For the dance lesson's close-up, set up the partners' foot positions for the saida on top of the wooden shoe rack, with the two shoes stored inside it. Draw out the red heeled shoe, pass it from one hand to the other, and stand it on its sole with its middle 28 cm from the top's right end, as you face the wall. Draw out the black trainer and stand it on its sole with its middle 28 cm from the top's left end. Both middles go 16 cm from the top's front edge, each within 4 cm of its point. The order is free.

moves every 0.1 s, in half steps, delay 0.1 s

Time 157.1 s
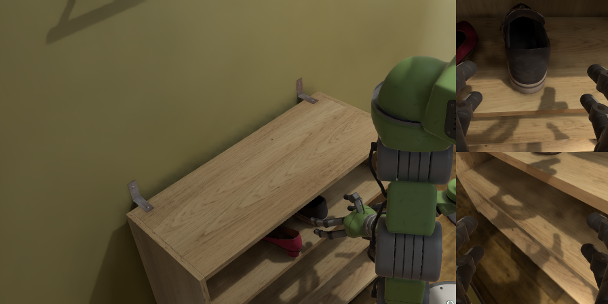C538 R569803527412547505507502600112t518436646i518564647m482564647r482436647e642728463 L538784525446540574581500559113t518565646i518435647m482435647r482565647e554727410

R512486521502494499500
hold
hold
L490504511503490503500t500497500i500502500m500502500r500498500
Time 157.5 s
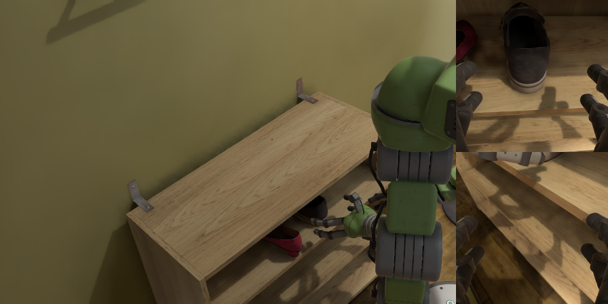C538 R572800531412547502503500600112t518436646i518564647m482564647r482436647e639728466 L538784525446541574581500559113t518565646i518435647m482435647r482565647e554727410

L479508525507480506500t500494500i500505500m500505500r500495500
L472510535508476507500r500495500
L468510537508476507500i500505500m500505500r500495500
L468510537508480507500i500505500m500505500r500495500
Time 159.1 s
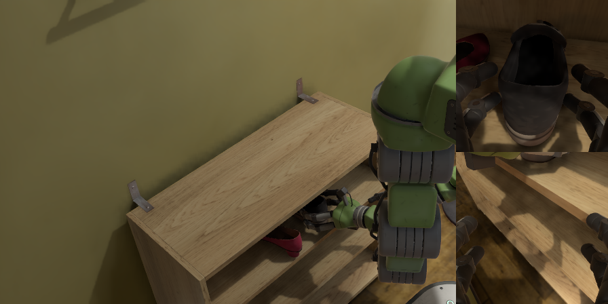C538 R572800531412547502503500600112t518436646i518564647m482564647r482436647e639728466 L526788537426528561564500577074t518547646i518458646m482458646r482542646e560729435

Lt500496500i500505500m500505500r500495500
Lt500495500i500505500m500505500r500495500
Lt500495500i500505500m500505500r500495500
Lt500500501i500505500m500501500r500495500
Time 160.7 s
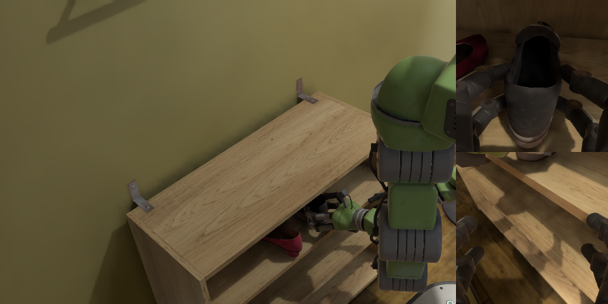C538 R572800531412547502503500600112t518436646i518564647m482564647r482436647e639728466 L527787535431528567570501572044t518534646i518474645m482473645r482527645e559730430

L511466471499538503500
L510464473501540502500
L509466476503540501500
L510470480502538499500
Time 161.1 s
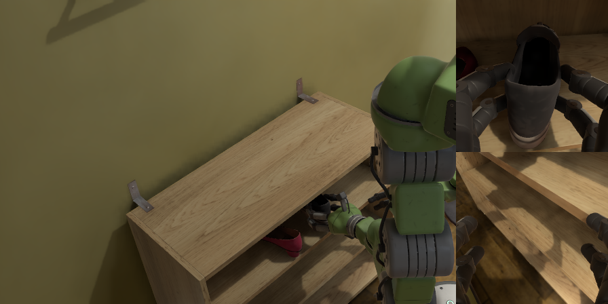C538 R572800531412547502503500600112t518436646i518564647m482564647r482436647e639728466 L529781530451529582586503550043t518534646i518475645m482473645r482527645e556728412

L511476482500538496500
L513482481501538493500
L516488482500538491500
L518492483498538492500
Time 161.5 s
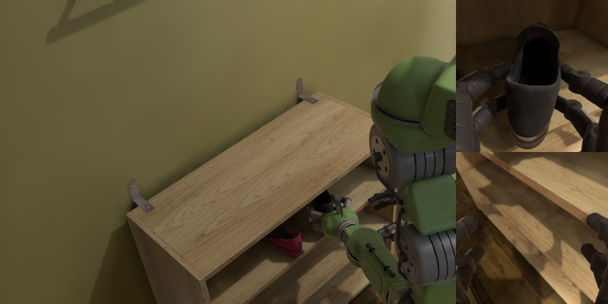C538 R572800531412547502503500600112t518436646i518564647m482564647r482436647e639728466 L532777526477531592597499525043t518534646i518475645m482473645r482526645e562725401

L521494484500538496500
L524498485503540497500
L523502487506540499500
L520502486509538500500
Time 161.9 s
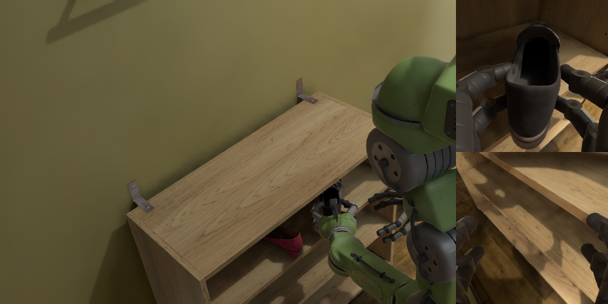C538 R572800531412547502503500600112t518436646i518564647m482564647r482436647e639728466 L537777522504533594600495498043t518534646i518475645m482473644r482526645e569725401

L515504475513536500500
L508502461518536501500
L502496433520536500500m499531489r499468487
L497484413516534497500
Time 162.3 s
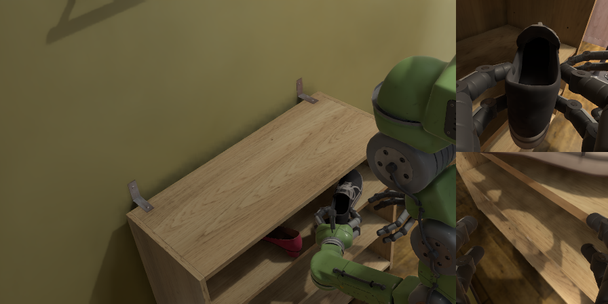C538 R572800531412547502503500600112t518436646i518564647m482564647r482436647e639728466 L541778515528525593596497472043t518534646i518475645m482473645r482526645e572728408

L490466412514536496500
L480446423510538498500
L469430437503538501500
L467418452498538505500
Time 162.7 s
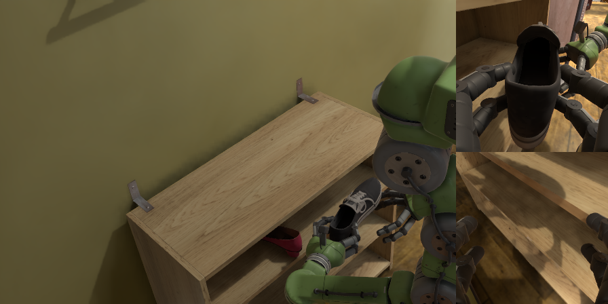C538 R572800531412547502503500600112t518436646i518564647m482564647r482436647e639728466 L539769497551518584586499449043t518534646i518475645m482473645r482527645e573728416

L477406469498532505500
L489394485502526504500
L492390502505518497500
L490396511506510495500
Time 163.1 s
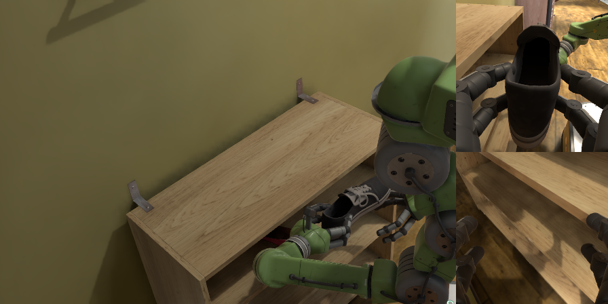C538 R572800531412547502503500600112t518436646i518564647m482564647r482436647e639728466 L535750491566523572574501433042t518534646i518475645m482473645r482527645e566727420

L493430510506504495500
hold
L501494502i499532486m499530489r499468487
Li499532486m499530489r499468487
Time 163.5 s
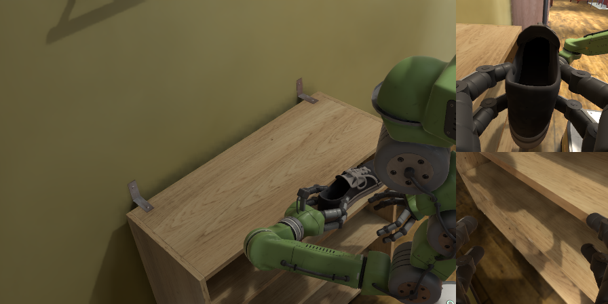C538 R572800531412547502503500600112t518436646i518564647m482564647r482436647e639728466 L533739493568520571572502431042t518533646i518475645m482473645r482526645e563725421

L501494506501498497500i499532486m499530489r499468487
L503472536496490500500t501477492i499532485m499530488r499468487
L505452568492482502500i499532485m499530488r499468487
L504454591495474503500i499532486m499530489r499468487
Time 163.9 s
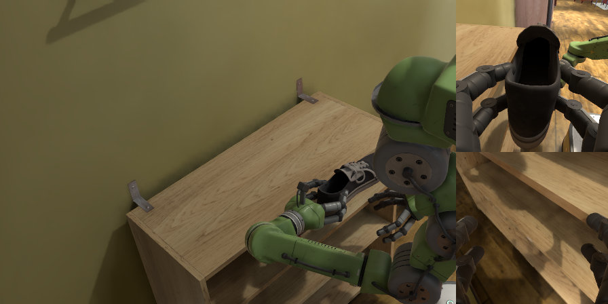C538 R572800531412547502503500600112t518436646i518564647m482564647r482436647e639728466 L534735498565522573575500434042t518533646i518475645m482473645r482526645e563725421

L503468602498470501500i499533486m498530489r499468487
L505484606500468500500i499533486m498530489r498468487
L508494602502466499500i498533485m498530489r498468487
L508502589507462497500i498533485m498530489r498468487
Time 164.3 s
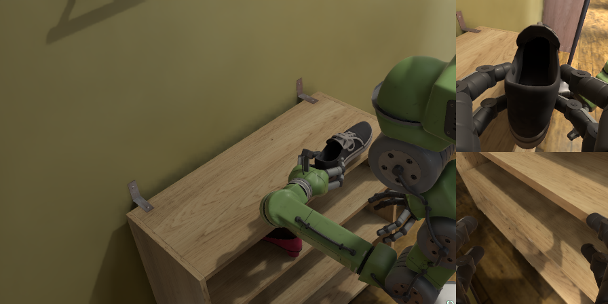C538 R572800531412547502503500600112t518436646i518564647m482564647r482436647e639728466 L534730522546525585588499453042t518533645i518475645m482473645r482526645e563725419

L510506568511462495500i498533485m498530489r498468487
L518506534516464497500i498533485m498530489r498468487
L525504506522464499500i498533485m498530489r498468487
L525502477521464502500i498533485m498530489r498468487
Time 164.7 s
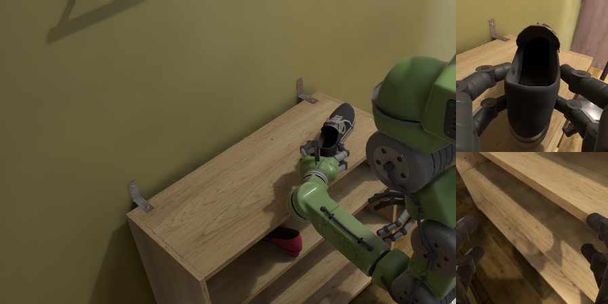C538 R572800531412547502503500600112t518436646i518564647m482564647r482436647e639728466 L536731532526518595596500473042t518533645i518475645m482473645r482526645e566726413

L520500458518464505500i498533485m498530489r498468487
L510500445513462505500i498533485m498530489r498468487
L500504438508462503500i498533485m498530489r498468487
L488506435505462497500i498533485m498530489r498468487
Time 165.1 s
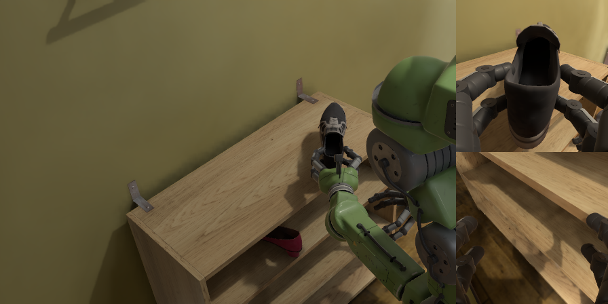C538 R572800531412547502503500600112t518436646i518564647m482564647r482436647e639728466 L539732523500508600600504500042t518533645i518475645m482473645r482526645e573722395

L478506438504462494500i498533485m498530489r498468487
L469504444503462492500i498533485m498530489r498468487
L462502451504462489500i498533485m498530489r498468487
L455496459507462490500i498533485m498530489r498468487
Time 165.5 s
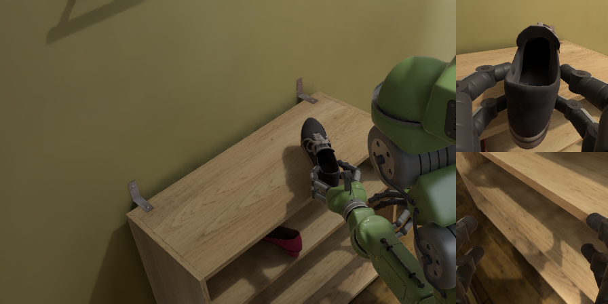C538 R572800531412547502503500600112t518436646i518564647m482564647r482436647e639728466 L533734510474508596596500526042t518533645i518475645m482473645r482526645e572714379

L451492470508462494500i498533485m498530489r498468487
L446486483507462497500i498533485m498530489r498468487
L442486494505462497500i498533485m498530489r498468487e468518521
L441488505501460497500i498533485m498530489r498468487e471526538
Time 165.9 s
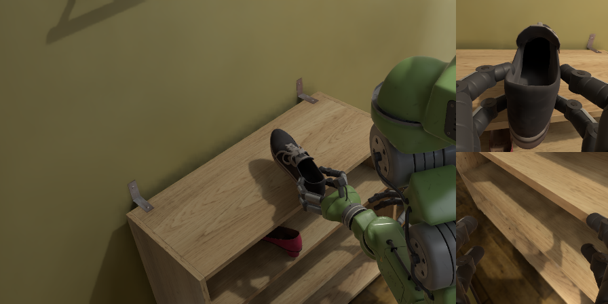C538 R572800531412547502503500600112t518436646i518564647m482564647r482436647e639728466 L522732504450507586586495551042t518533645i518475645m482473645r482526645e565711375

L441492514495460498500i498533485m498530489r498468487
R500498500 L446494525490464498500i498533485m498530489r498468487
L450500530487466495500i498533485m498530489r498468487
L453500533487466491500i498533485m498530489r498468487
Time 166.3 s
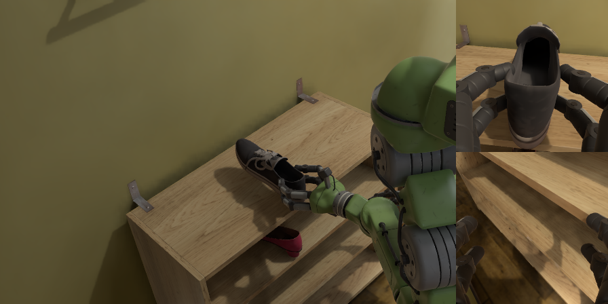C538 R572800531412547502503500600112t518436646i518564647m482564647r482436647e639728466 L509732506429513569570497572042t518533645i518475645m482473645r482526645e561716385

L456502534486468489500i498533485m498530489r498468487
L465508529490476489500i498533485m498530489r498468487
L473514523495484494500i498533485m498530489r498468487
L480522514498492496500i498533485m498530489r498468487
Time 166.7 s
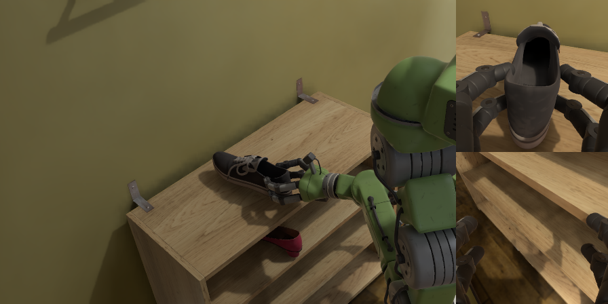C538 R572800531412547502503500600112t518436646i518564647m482564647r482436647e639728466 L500734512418524552554499584042t518533645i518475645m482473645r482526645e559721401

L486524509500496500500i498533485m498530489r498468487
L491522504i498533485m498530489r498468487
L495514504i498533485m498530489r498468487
Lt501477492i498533485m498530489r498468487
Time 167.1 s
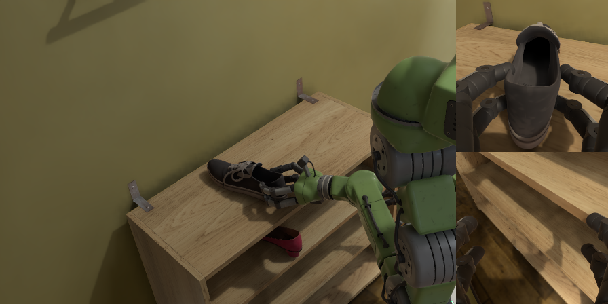C538 R572800531412547502503500600112t518436646i518564647m482564647r482436647e639728466 L497740514417526550551500586042t518533645i518475645m482473645r482526645e560722406

Li498533485m498530489r498468487
Li498533485m498530489r498468487
Li498533485m498530489r498468487
L499502498t501482495i498526490m498523493r498475492
Lt500494499i499509498m499508498r499491498
Lt500501500i500499500m500499500r500500501
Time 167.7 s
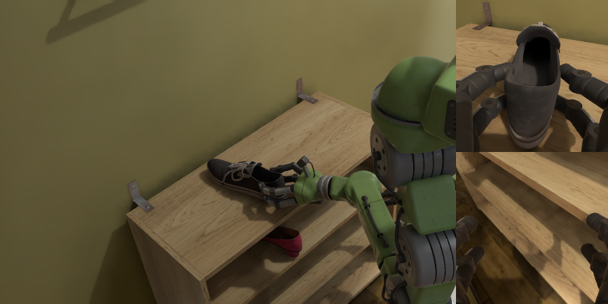C538 R572800531412547502503500600112t518436646i518564647m482564647r482436647e639728466 L497740514417525550552500586043t519534645i518475645m482473645r482527645e560723406

L501500497t500501500i500499500r500501500
Lt500501500i500499500m500499500r500501500
Li500499500m500499500r500501500
Lt500504500i500493500m500493500r500506500
Lt500511500i500482500m500484501r500515500
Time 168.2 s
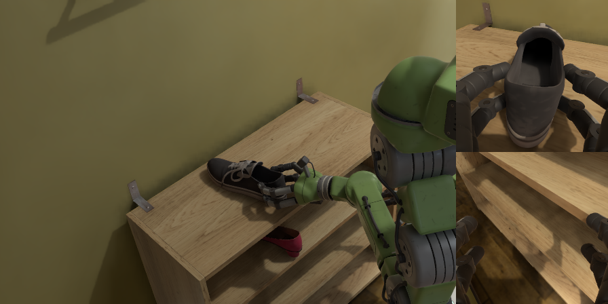C538 R572800531412547502503500600112t518436646i518564647m482564647r482436647e639728466 L497739514417525550552500586050t518538646i518472646m482470645r482530645e560723406

Lt500518500i500479500m500476500r500524500
L500498500t500518500i500479500m500476500r500521500
L502496499t500514500i500483500m500483500r500516500
L510490493t500505500m500492500
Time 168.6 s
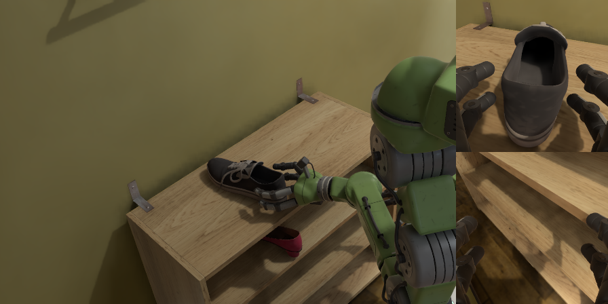C538 R572800531412547502503500600112t518436646i518564647m482564647r482436647e639728466 L497740514417525550551500586089t518556646i518451646m482447646r482552646e560723406

L524482485t500500501i500495500m500498500
L544468471
L559456462
L566452456
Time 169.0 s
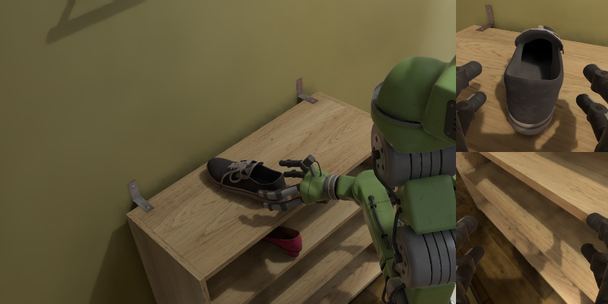C538 R572800531412547502503500600112t518436646i518564647m482564647r482436647e639728466 L502736510417525550551500586104t518560647i518440646m482440646r482560646e558721402

L564454457
L540472473
L515488491
hold
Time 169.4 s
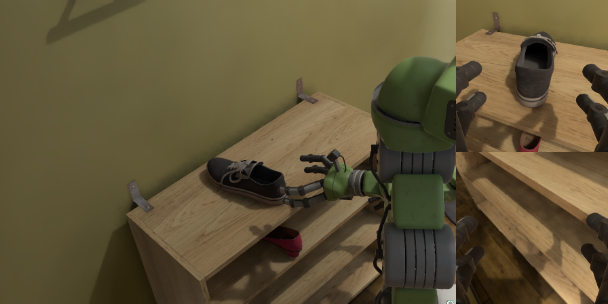C538 R572800531412547502503500600112t518436646i518564647m482564647r482436647e639728466 L514728502417525550552500586104t518560647i518440647m482440646r482560646e552717396

hold
L506540480496510495500t500497499i500503500m500504500r500496500
Re500498500 L512580459489520490500t500497500i500505501m500506501r500494501e489490433
Re500496500 L515600451486522489500t500488501i500518502m500519502r500481502e489492424
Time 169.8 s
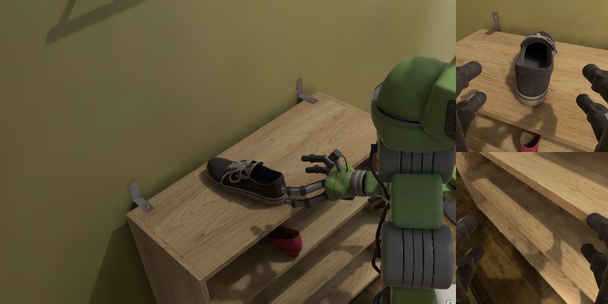C538 R572800531412547502503500600112t518436646i518564647m482564647r482436647e639728466 L515730501419527552554500584102t518559647i518441646m482441646r482559646e551717393

Re500496500 L516600458487522491500t500499500i500501500m500502500r500498500e493494437
L513604470489518490500t500493500i500511500m500511500r500489500
L509608481490514489500t500504499i500493499m500492499r500508499
L506610493492510488500i500494499
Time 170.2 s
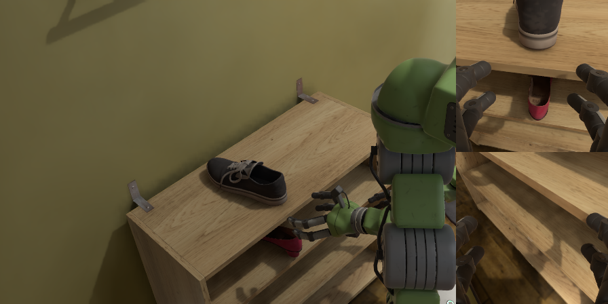C538 R572800531412547502503500600112t518436646i518564647m482564647r482436647e639728466 L518752493429537560566503575086t518553647i518450648m482451647r482549647e550716381

L503610503493508490500m500492499
L502608508495508489500
L502602508495506489500r500501500
L502564504496504491500
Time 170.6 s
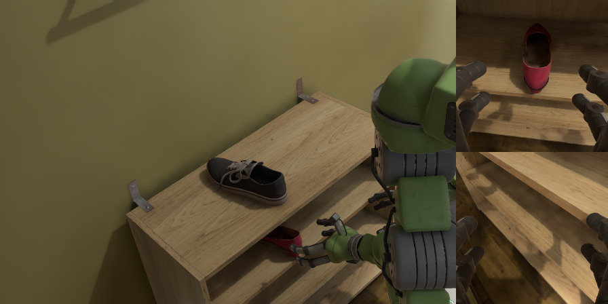C538 R572800531412547502503500600112t518436646i518564647m482564647r482436647e639728466 L519775493436545562570502571095t518556646i518445647m482445647r482555647e555719382

L503524501
L502502499
hold
hold
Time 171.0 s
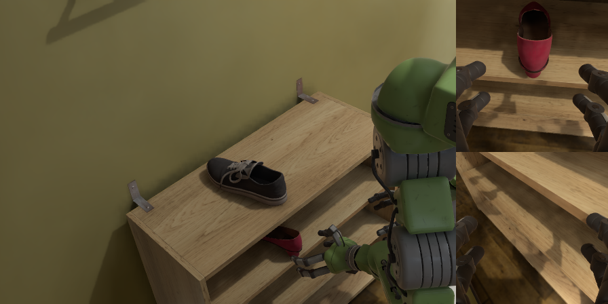C538 R572800531412547502503500600112t518436646i518564647m482564647r482436647e639728466 L519784494439548563572500570095t518556646i518445647m482445646r482556647e557721385

hold
L478504523t500494500i500505500m500506500r500495500
L456510547
L450508554i500505500m500506500r500495500
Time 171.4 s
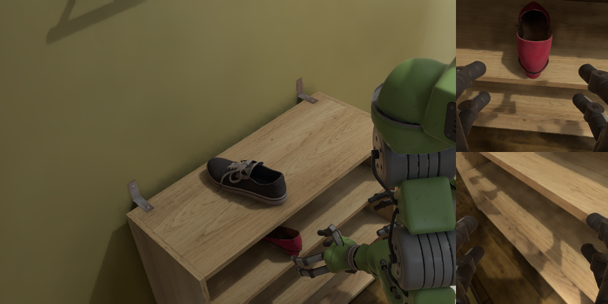C538 R572800531412547502503500600112t518436646i518564647m482564647r482436647e639728466 L518784495439549563572500570093t518554646i518445647m482446646r482555647e559721386

L459508545i500505500m500506500r500495500
L469506534t500499500i500505500m500506500r500495500
L478504523t500498500i500505500m500505500r500495500
Lt500497500i500505500m500505500r500495500
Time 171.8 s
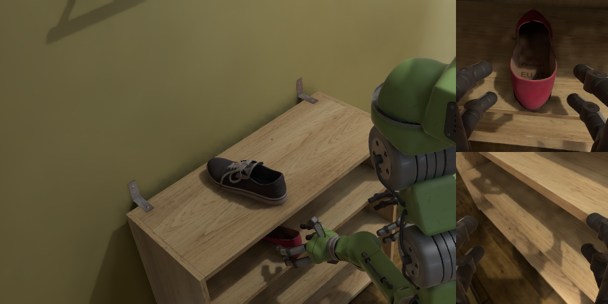C538 R572800531412547502503500600112t518436646i518564647m482564647r482436647e639728466 L509786505439548563572500570082t518550646i518452647m482454646r482548647e564725397

L497500503t500496500i500505500m500505500r500495500
Lt500496500i500505500m500505500r500495500
Lt500496500i500505500m500505500r500495500
Lt500496500i500505500m500505500r500495500
